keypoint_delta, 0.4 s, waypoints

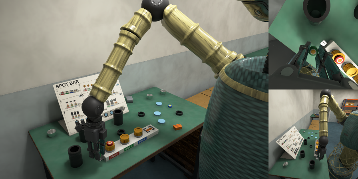R -167 612 686, -1 100 0, 42 0 91, 27. Base. Camera 1496, 0 41 91, 100 0 0

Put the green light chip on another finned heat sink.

R569447597512500502491499499
